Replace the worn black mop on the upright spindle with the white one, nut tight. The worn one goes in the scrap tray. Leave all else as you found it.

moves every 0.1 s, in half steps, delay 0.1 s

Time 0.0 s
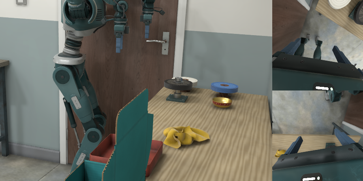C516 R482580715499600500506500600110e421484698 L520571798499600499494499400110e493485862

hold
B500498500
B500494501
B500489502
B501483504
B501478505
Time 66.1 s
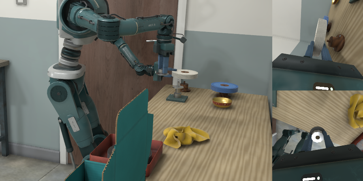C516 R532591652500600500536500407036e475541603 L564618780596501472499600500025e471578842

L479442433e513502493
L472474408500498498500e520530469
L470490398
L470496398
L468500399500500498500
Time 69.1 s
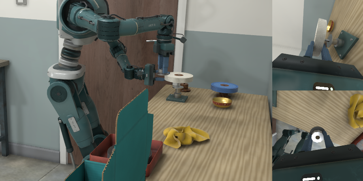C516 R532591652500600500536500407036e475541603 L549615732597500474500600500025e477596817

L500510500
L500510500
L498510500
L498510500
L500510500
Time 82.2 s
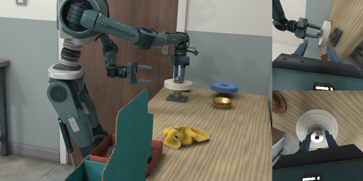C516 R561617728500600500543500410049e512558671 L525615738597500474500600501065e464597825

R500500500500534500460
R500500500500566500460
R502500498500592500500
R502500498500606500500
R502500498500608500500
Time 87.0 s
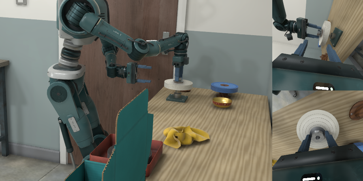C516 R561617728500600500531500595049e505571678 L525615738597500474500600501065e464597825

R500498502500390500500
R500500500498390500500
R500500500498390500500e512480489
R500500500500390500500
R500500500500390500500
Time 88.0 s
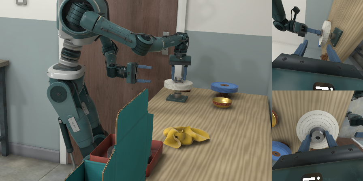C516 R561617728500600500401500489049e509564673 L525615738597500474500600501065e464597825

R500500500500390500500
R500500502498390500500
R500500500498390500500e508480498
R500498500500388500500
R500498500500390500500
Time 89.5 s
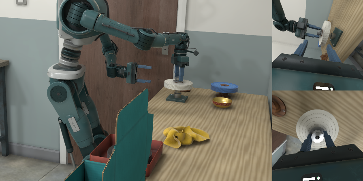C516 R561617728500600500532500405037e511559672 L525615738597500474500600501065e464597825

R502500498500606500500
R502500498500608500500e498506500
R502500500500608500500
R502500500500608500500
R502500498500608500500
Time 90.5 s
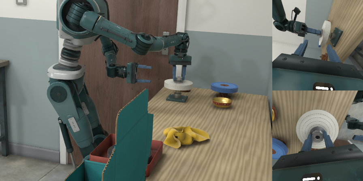C516 R561617728500600500400500499037e509565674 L525615739597500474500600501065e464597826

R500502498500608498500
R500502498500608498500
R500502498500606500500
R500502498500608500500
R500502498500608500500
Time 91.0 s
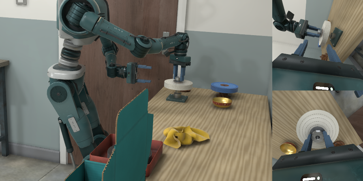C516 R561617728500600500443500582037e508568676 L525615739597500474500600501065e464597825

R500502498500608500500
R500502498500608500500e493510508
R500502498500608500500
R500502498500606500500
R500502498500606500500
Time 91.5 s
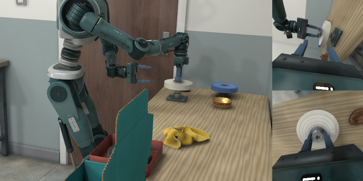C516 R561618728500600500527500596037e506571678 L525615739597500474500600500065e464597825

R500502498500608500500
R500502498500608498500
R500502498500608498500
R500502498500608498500e490512512
R500502498500608500500
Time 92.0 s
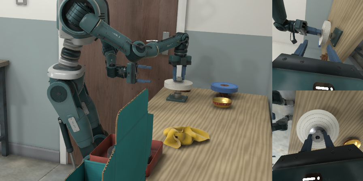C516 R561618728500600500598500522037e503575683 L525615739597500474500600500065e464597825

R500502498500600500500
R500502498500564498500
hold
R500502498500504500500
hold
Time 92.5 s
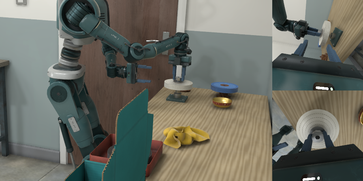C516 R561618728500600500590500456037e501577685 L525615739597500474500600500065e464596825

hold
R500502498500454500512
R500502498500410500500
R500500500500390500500
R501498504500388500500e514484479
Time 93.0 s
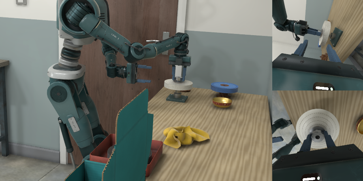C516 R561618727500600500599500484047e501576684 L525615738597500474500600501065e464596825

R500498502500388500500
R500500500500390500500
R500500500500390500500
R500500500500390500500
R500500500500390500500
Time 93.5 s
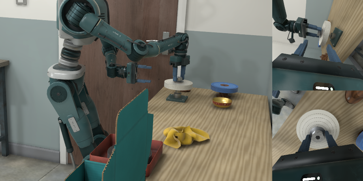C516 R561618728500600500566500575049e504573679 L525615738597500474500600501065e464597825

R500500500500390500500
R502500500500390500500e512480487
R500498502498390500500
R500500500498390500500
R500500500500390500500
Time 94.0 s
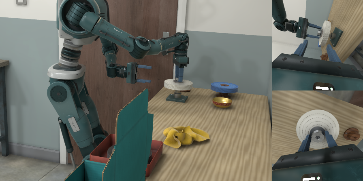C516 R561618728500600500472500596049e507569676 L525615739597500474500600501065e464596825

R502500498500390500500
R500498500500390500500
R500500500498390500500
R500500500498390500500
R500500500500390500500
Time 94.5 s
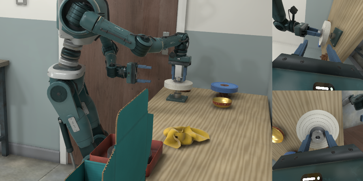C516 R561618728500600500407500538049e509565674 L525615738597500474500600501065e464596825

R500500500500390500500
R500500500500390500500e509482494
R500500502500390500500
R500500500500390500500
R500500500498390500500
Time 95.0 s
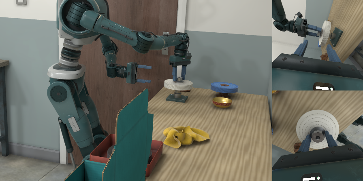C516 R561618728500600500424500435049e510562673 L525615738597500474500600501065e464596825

R500498500498390500500
R500500500500390500500
R500500500500390500500
R500500500500398500500
R500500500500434500500
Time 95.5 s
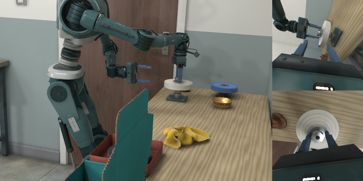C516 R561618728500600500504500400049e511559672 L525615739597500474500600501065e464596825

R500500500500474500500
hold
hold
R500500500500516500460
R500500500500536500460
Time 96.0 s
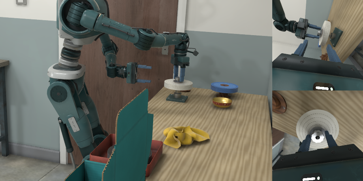C516 R561618728500600500542500409049e511559672 L525615738597500474500600501065e464596825

R500502500500566500460e500500500
R500502500500592500500
R500500500500606500500
R500500500502608500460
R500500500502606500463
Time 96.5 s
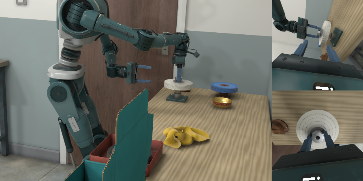C516 R561618728500600500480500402037e511560672 L525615738597500474500600501065e464597825

R500500500500606500500
R500500500500608500500
R500500500502608500500
R500500500502608500500e498508502
R500500502502608500500
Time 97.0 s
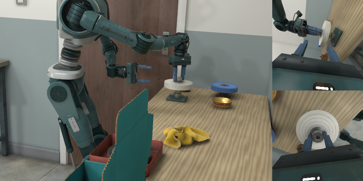C516 R561618728500600500408500461036e510563673 L525615739597500474500600501065e464597825

R500500502502608500500
R500500502502608500500
R500500502502606498500
R502500502502608498500
R502500502502608498500
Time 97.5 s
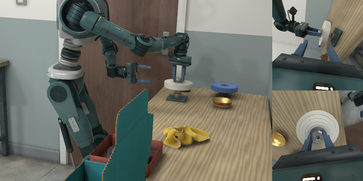C516 R561618728499600499416500555036e508566675 L525615738597500474500600501065e464597825

R502500502502608498500e495510505
R502500500502608498500 L500500500
R502500500500608498500
R502500500500606498500
R502500500500608498500
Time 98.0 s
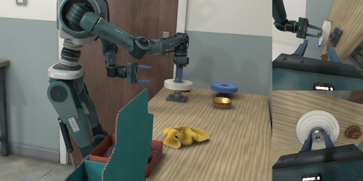C516 R561618728499600500499500600036e506570677 L525615739597500474500600501065e464596825

R502500500500608498500
R502500500500608498500
R502500500500608498500e493510508
R502500498500606498500
R502500498500608498500
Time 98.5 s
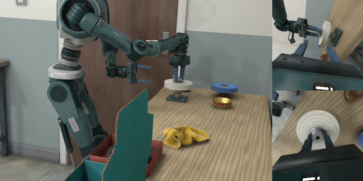C516 R561618728499600500582500557036e504573681 L525615738597500474500600500065e464597825

R502500498500608498500
R502500498500608498500
R500500498500600498500
R500500498500564498500
R500500498500526498500
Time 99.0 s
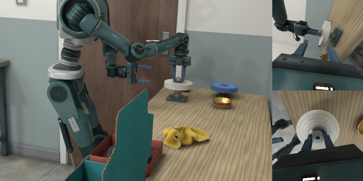C516 R561618728500600500594500466036e501576685 L525615739597500474500600500065e464597825

hold
hold
R500500500500500500500
hold
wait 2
R500500498500452498513
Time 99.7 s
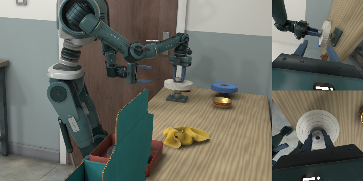C516 R561618728500600500589500454036e501577686 L525615738597500474500600501065e464597825

R500500498500408498500
R500500498500390500500
R500500502500390500500
R500500502500388500500
R500500500500390500500e512484481
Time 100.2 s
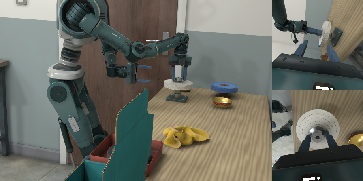C516 R561618728500600500597500524049e503575683 L525615738597500474500600501065e464597825

R500498500500390500500
R500500500500390500500
R500500500500388500500
R500500500500390500500
R500500500498390500500
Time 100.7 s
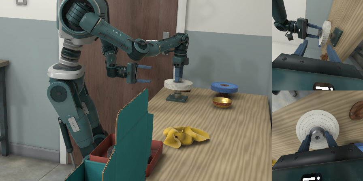C516 R561618728500600500531500595049e505572678 L525615738597500474500600501065e464596825

R500500500498390500500
R500500500500390500500
R502500500500390500500e512482487
R502498500500390500500
R500500500498390500500
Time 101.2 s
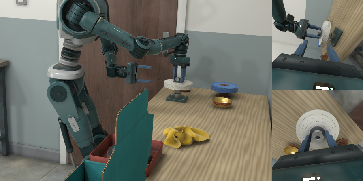C516 R561618728500600500445500584049e507568676 L525615738597500474500600501065e464597825

R498500500498390500500
R500500500500390500500
R502498500500390500500
R500500500500388500500
R500500500498390500500
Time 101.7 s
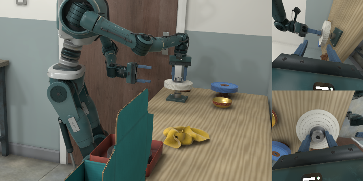C516 R561618728500600500400500499049e509564674 L525615738597500474500600501065e464597825

R500500500498390500500
R500500502500390500500
R500500500500388500500e507484492
R500500500500390500500
R500498500500390500500
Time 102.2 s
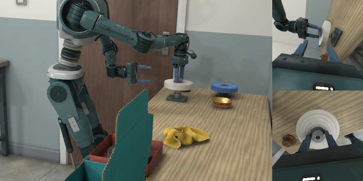C516 R561618728500600500447500415049e511561673 L525615739597500474500600501065e464597825

R500500500500390500500
R500500500500396500500
R500500500500434500500
hold
R500500500500496500500
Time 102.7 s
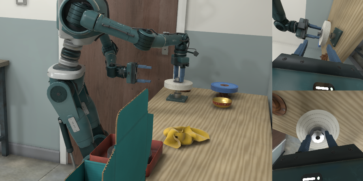C516 R561618728500600500541500409049e511559672 L525615738597500474500600501065e464597825

hold
hold
R500500500500516500460
R500500500500536500460
R500500500500566500460
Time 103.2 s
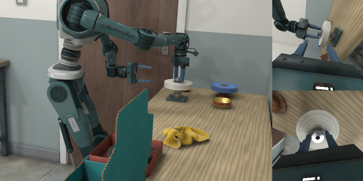C516 R561618728500600500539500408046e511559672 L525615738597500474500600501065e464597825

R500500500500592500462e498504502
R500500500500606500500
R500500500500608500500
R500500500500608500500
R500500502502608500500
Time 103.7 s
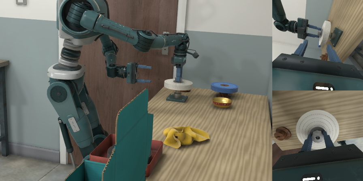C516 R561618728500600500462500408037e511561673 L525615738597500474500600501065e464597825

R500500502502608500500
R500502502502606500500e497508503
R500502502502606500500
R500502502502608500500
R500502502502608500500
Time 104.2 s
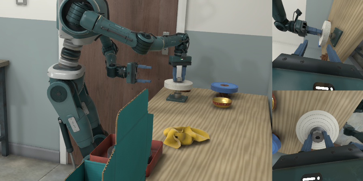C516 R561618728500600499405499470037e509563674 L525615738597500474500600501065e464596825

R501502504502608498500
R503502503502608498500 L500500500
R503502503502608498500
R502502502502608498500e497510503
R502502502502608498500
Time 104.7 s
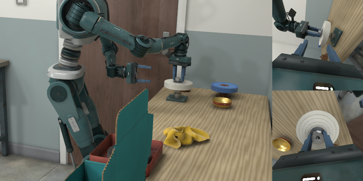C516 R561618728499600500428500570037e508567676 L525615738597500474500600501065e464597825

R502502502500608498500
R502502502500608500500
R502502502500608500500
R504502501500606498500
R504502499500606498500
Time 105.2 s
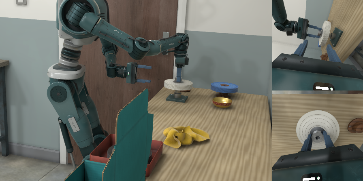C516 R561618728499600500518500598037e506571678 L525615738597500474500600501065e464597825

R504502499500608498500
R502502500500608498500
R502502500500600498500e494510510
R502502500500564500500
R502502500500526500500
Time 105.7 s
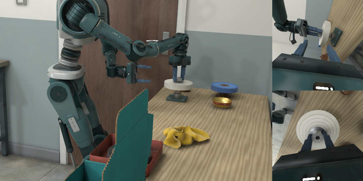C516 R561618728500600500591501543037e503574682 L525615738597500474500600501065e464597825

hold
hold
R502502498500456500512
R502502498500412500500
R502502500500390500500
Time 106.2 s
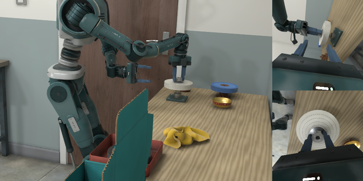C516 R561618728500600500591501541037e504574681 L525615738597500474500600501065e464597825

R502502500500390500500
R502502500500390500500
R500500500500390500500
R500498500500390500500e511482483
R500498500500392500500
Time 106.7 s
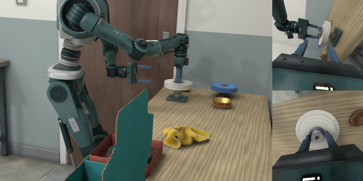C516 R561619728500600500516500599049e506571678 L525615738597500474500600501065e464597825

R500500500500392500500
R500500500500392500500
R500500500500392500500
R500500500500398500500
R500500500498434500500
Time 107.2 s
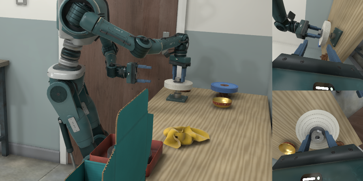C516 R561618728500600500434500575049e508567675 L525615738597500474500600501065e464597825

hold
hold
hold
R500500500500516500460
R500500500500536500460
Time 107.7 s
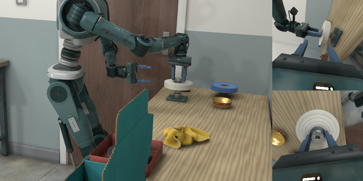C516 R561618728500600500410500544049e508566675 L525615738597500474500600501065e464597825

R498500500502564500460
R498500500502590500461e497508503
R500500500500602500500
R500500500500604500500
R500500500500604500500
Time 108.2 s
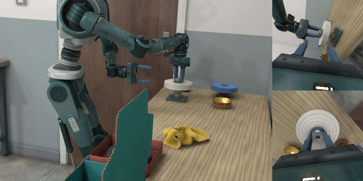C516 R561618728500600500445500583037e507568676 L525615738597500474500600501065e464597825

R498500500502606500500
R500500500500474500500
hold
hold
hold
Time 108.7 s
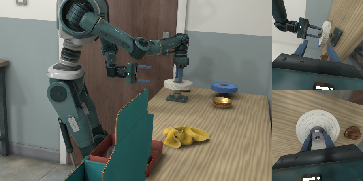C516 R561618728500600500481500598038e506570677 L525615738597500474500600501065e464597825

hold
R500500500500532500500
R500500500500568500500
R500500500500588500500
R500500500500588498500
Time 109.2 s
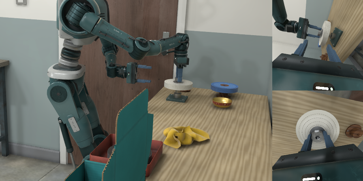C516 R561618728500600500500500600037e506570678 L525615738597500474500600501065e464597825

R500500500500590498500
R500500500500584500500e495506507
R500500500502554500500
R500500500500522500500
hold
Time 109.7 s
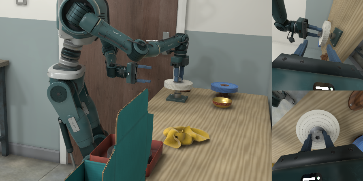C516 R561618728500600500562500578037e504573679 L525615738597500474500600501065e464597825

hold
R500498500500504500540
R500492500500504500540
R500478500500504500540
R500464500500502500540
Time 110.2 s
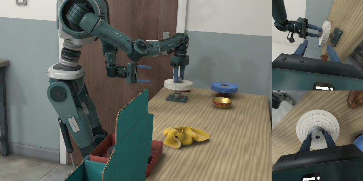C516 R561618728500600500564500577044e505573679 L525615738597500474500600501065e464597825

R498444498500502500540
R492428493500500500540
R476428476500500500535e510486463
R458442458e507490429
R444460441e502492403
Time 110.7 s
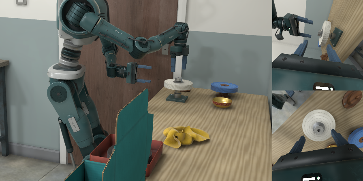C516 R559603726501600500565500576093e507569676 L525615739597500474500600500065e464597825

R437472434e495490393
R432478433500500502500e491482391
R435482436e488472398
R448486450e488468419
R464490465e490474445
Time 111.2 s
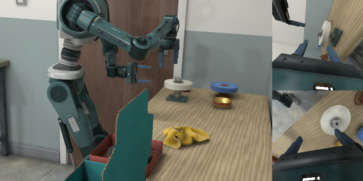C516 R545595711502600500565499576110e506565649 L525615738597500474500600501065e464597825

R482494483e496484472
hold
hold
R500500500
hold
